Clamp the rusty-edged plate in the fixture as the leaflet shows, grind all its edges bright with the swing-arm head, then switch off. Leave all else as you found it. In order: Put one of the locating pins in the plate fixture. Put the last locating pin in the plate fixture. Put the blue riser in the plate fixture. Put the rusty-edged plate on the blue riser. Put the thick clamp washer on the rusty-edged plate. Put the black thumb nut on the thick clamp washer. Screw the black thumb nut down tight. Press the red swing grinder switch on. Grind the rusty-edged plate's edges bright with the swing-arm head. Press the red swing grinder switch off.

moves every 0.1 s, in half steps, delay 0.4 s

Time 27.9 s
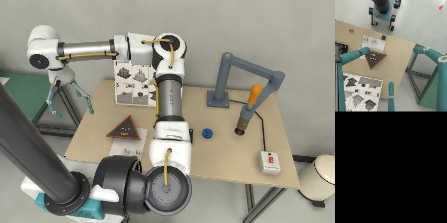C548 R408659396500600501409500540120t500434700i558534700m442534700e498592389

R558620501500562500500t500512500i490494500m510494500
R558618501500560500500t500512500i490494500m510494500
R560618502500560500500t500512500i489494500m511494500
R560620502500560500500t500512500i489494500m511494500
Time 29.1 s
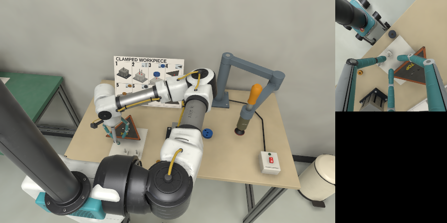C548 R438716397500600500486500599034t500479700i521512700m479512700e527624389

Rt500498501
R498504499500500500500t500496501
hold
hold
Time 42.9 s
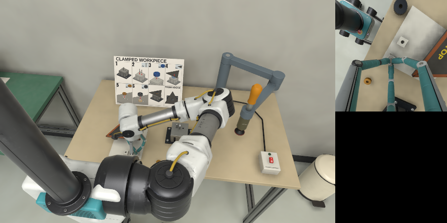C548 R456739395499600500513500599005t500490699i507504699m493504699e542638381

R529452517e529458488
R522464514e524474488
R512478508e515486492
Re509492496
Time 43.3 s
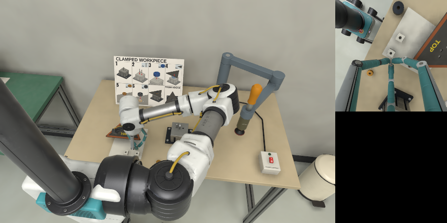C548 R459729396499600500513500599005t500490699i507504699m493504699e545633380

hold
hold
hold
hold
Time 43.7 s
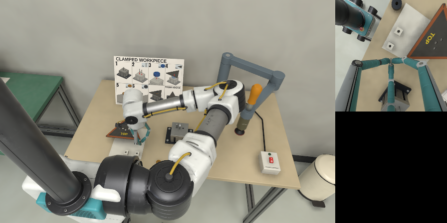C548 R463724399499600500512500599005t500490699i507504699m493504699e549627378

R507496513
R518494532
R532490559
R543488578
R553486597
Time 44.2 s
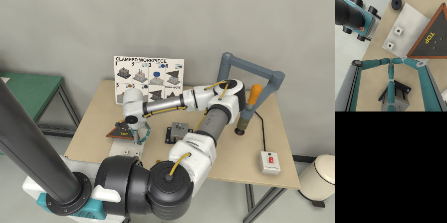C548 R463724399499600500513500599005t500490699i507504699m493504699e549627379

R560484607e510484494
R569482612e510482494
R578480607
R591476594
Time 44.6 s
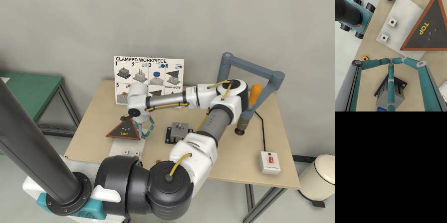C548 R469723409499600500513500599005t500490699i507504699m493504699e551626377

R604472574
R614466541
R622464509e570478444
R623462475
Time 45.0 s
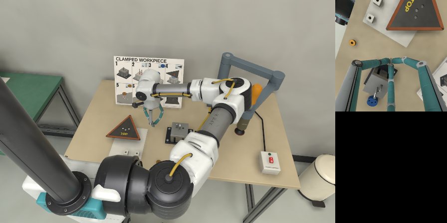C548 R480720427499600499513501599005t500490699i507504699m493504699e553623376

R619468457
R601494453501500498500
R578522462
R547548475
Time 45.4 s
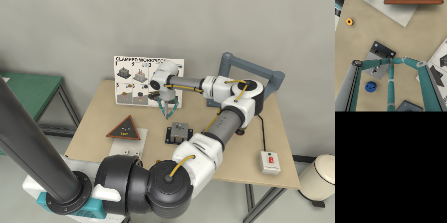C548 R499715434499600500513500599005t500490699i507504699m493504699e560621371

R523556487
R505550494e500518500
R499538497
hold
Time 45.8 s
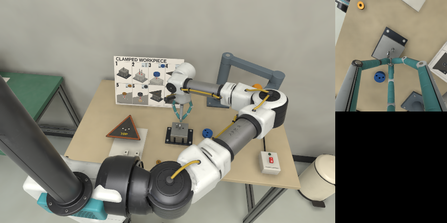C548 R516715427499600500512500599005t500490699i507504699m493504699e572620359

R496508498
hold
hold
hold
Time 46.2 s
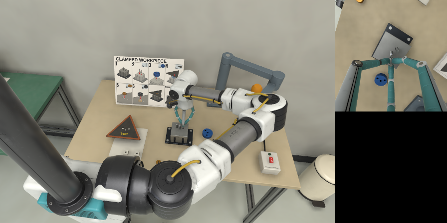C548 R518723426500600500512500599005t500490699i507504699m493504699e573623358

R496500498
R496502498
R496506498
R496508498
R496512498
R496514498
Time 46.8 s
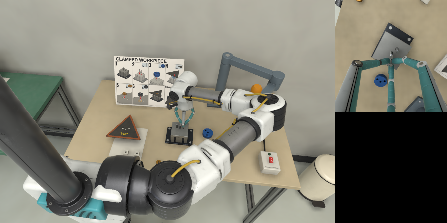C548 R517724426500600500512500599005t500490699i507504699m493504699e573623358

R496514498
R498514499i497497498m502498499
R499512497
R499512497
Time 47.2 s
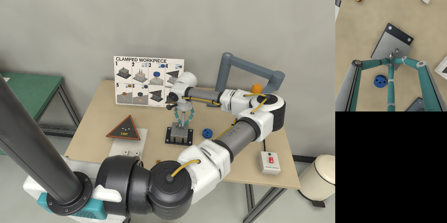C548 R517726426500600500513500599005t500490699i507504699m493504699e572624358

hold
hold
hold
hold
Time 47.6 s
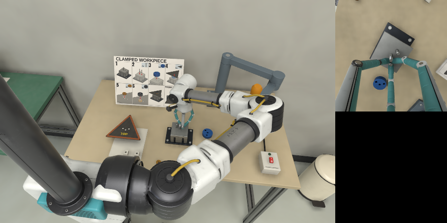C548 R517728426500600500513500599005t500490699i507504699m492504699e572625359

Ri498499499
R496496498t500501500i499500500m501500500
R496494498t500499500i501500500m499500500
R498490499t500498500i501500500m499501500
R504476497t500497500i502501500m498501500
R516466499t500497500i502501500m498501500
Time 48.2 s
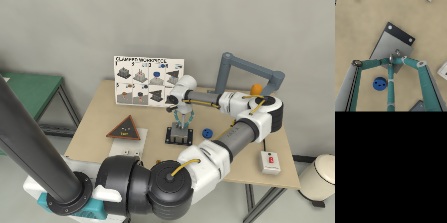C548 R517730426500600500513500599005t500490699i507504699m492504699e572626359

R545472500t500494500i506504500m494503500
R576488501500498500500t500490500i510506500m490506500
R600510502500492500500t500485500i515509500m487508500e529500461
R611522503500486500500t500483500i516510500m485509500e528504458
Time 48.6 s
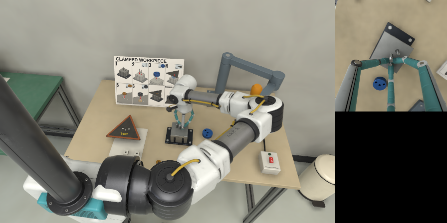C548 R517729426500600500513500599008t500489699i508504699m491505699e572626358

R614528505500480500500t500482500i516509500m484509500e525506465
R611530503500478500500t500484500i514508500m485509500e521510468
R598532501501476498500t500490500
R580528501501476498500
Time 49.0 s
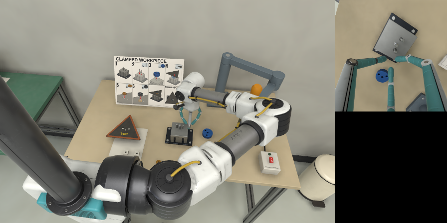C548 R527726426500600500511500599031t500477699i519511699m481511699e576624353

R552530500501478498500
R527528500501478498500
R509520500
hold
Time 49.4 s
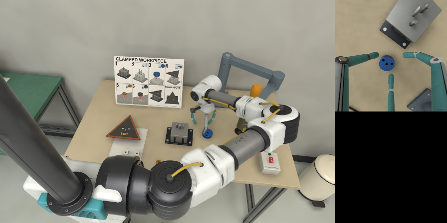C548 R544731427499600500501500600070t500458699i536520699m465520700e580625348

hold
R496498498500498500500
hold
hold
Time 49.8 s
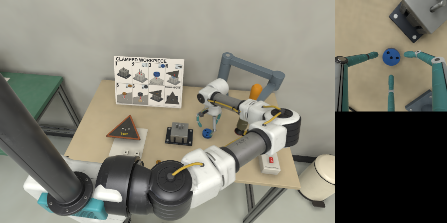C548 R553736428500600500487500599076t500456699i538522699m462522700e580627347

hold
R498506499
R498518499
R498532499
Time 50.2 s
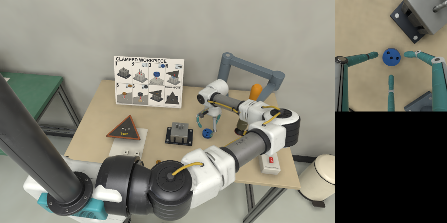C548 R553737428500600500486500599076t500456699i538522699m462522700e580628347

R496542498
R496542498
R496538498500502500500
R498526499
R499520497e495506506
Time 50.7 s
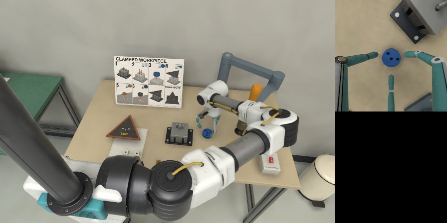C548 R553739428500600500486500599076t500456699i538522699m462522700e580629348

hold
hold
R496498498
hold
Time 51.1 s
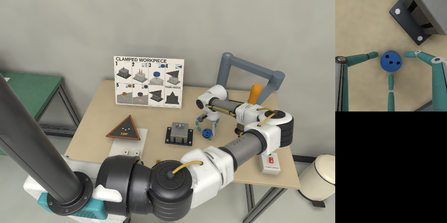C548 R553746428500600500486500599076t500456699i538522699m462522700e578632349

hold
Rt500505500i496498500m504497500
hold
Rt500505500i496498500m504497500
Rt500505500i496498500m505498500
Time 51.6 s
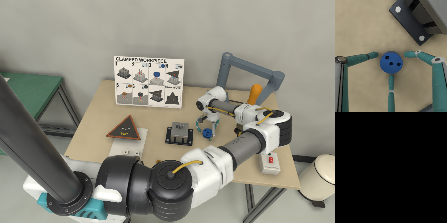C548 R553748428500600500487500599076t500456699i538522699m462522700e578632350

Rt500505500i496498500m505498500
Rt500505500i496498500m505498500
Rt500505500i496497500m504497500
Rt500505500i496497500m504497500
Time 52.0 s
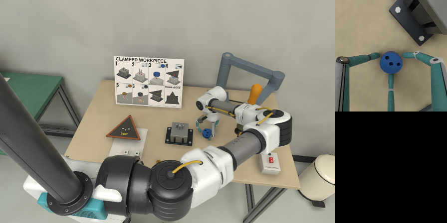C548 R553748428500600500487500599066t500461699i535520699m466519700e578632350

Rt500499500i496497500m500499500
Rt500502499i497498499m504498499
Rt500506498i493496498m508495498
Rm508496498
R496492498t500506499
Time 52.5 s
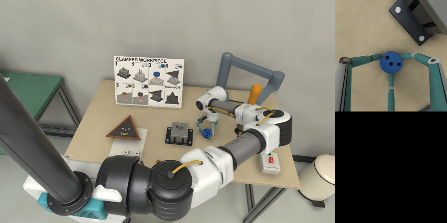C548 R553748428500600500487500599055t500466700i530517700m471517700e578632350

R496480498
R495464497
R490448497
R478434495500518500500
R460422495500550500500
R440416494500580500500e503472499
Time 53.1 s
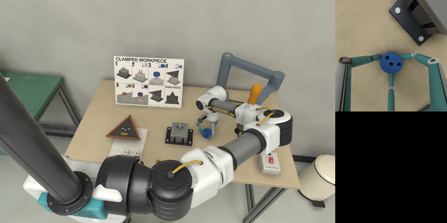C548 R553747428500600500487500599054t500467699i529517699m472517699e578632350

R426414491498598499500e498468508
R414414492498604499500e493470514
R409416489498606499500e493470514
R406420490500606500500
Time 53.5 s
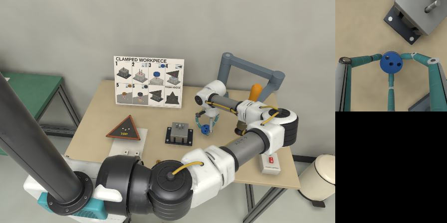C548 R549737428500600500501500600054t500467699i529517699m472517699e579629348

R403430488500606500500
R404444489500606500500
R411462490500608500500
R421482491500608500500e477494531
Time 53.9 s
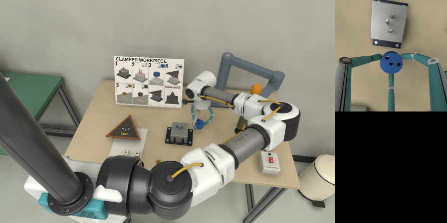C548 R536723427500600500556500583054t500467699i529517699m472517699e579623349

R435496491499608502500
R452504493499588502500
R469512495499556502500m507495499
R484512496500526500500
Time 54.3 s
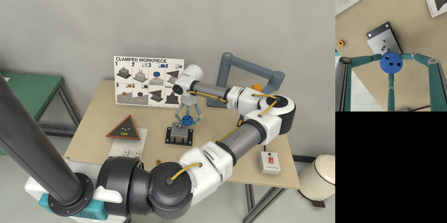C548 R521715425500600500593500537054t500467699i529517699m472517699e576621354

hold
hold
hold
R496496498
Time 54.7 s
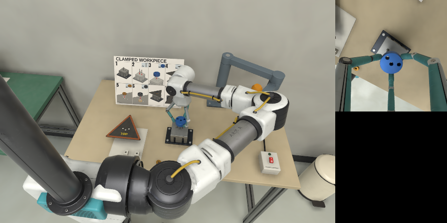C548 R513716424499600500600501493054t500467699i529517699m472517700e573621357

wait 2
R496498498
R495500497
R495504497
R495508497
R496512498
R498516499
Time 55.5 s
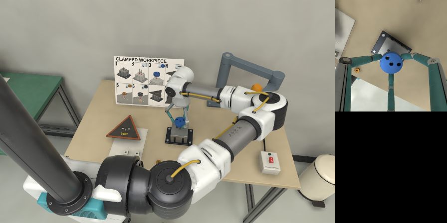C548 R513717424500600500600500491053t500467699i529517699m472517700e573622358

R498518499
R496520498
R496520498
R496522498
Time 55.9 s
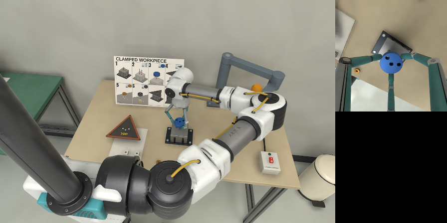C548 R513719424500600500600500491053t500467699i529517699m472517700e572623358

R498522499
R496526498
R496526498
R497524496
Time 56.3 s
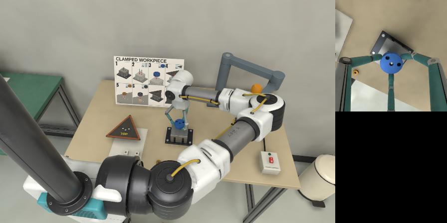C548 R513722424500600500600500491053t500467699i529517699m471517700e572624359

R496518498
R496512498
R496506498
Rt500504500i494494499m508494498
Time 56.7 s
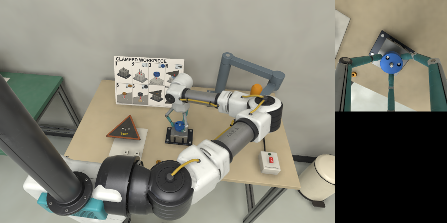C548 R513727424500600499600500491053t500467699i529517699m471517700e571627359

hold
hold
Rt500502499i497498499m504497499
R496496498t500500499i500501500m499500500
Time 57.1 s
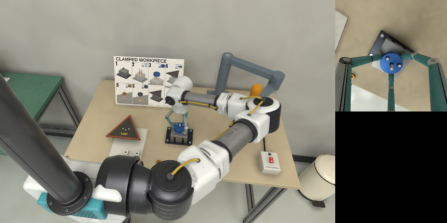C548 R513729424500600500600500491053t500467699i529517699m471517700e571628359

R496494498t500499500m499501500
R496490498t500498500i501501500m498501500
R491474500t500497500i502501500m498501500e498486504
R478462500t500497500i503501500m498501500e497476505
R444462500t500492500i507504500m493504500
R409472503500496500500t500487501i511506500m489506500
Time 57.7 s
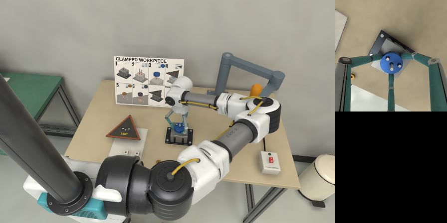C548 R512730424500600500600500491056t500466699i530518700m470517700e571628359

R381488504500472500500t500483501i514508500m485508500
R368498508500444500500t500482500i516509500m484509500
R364504507500422500500t500483500i516509500m484509500e420506569
R364506507500412500500t500483500i516509500m485509500e413502568
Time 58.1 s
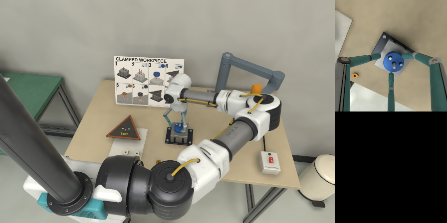C548 R510725425499600500600501491064t500462699i534520700m467519700e570625361

R364506507500410500500t500486500i512507500m487507500e412502563
R364506507500410500500e404504561
R363506504502410501500m496502499
R363506504502410501500
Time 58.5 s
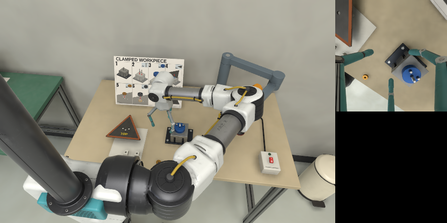C548 R490724426500600500599501515107t500440700i552530700m448530700e559626371

R363508504502410501500
R367508506502410501500e391510541
R380508506502410501500e400510532
R401510505502414501500e413506525
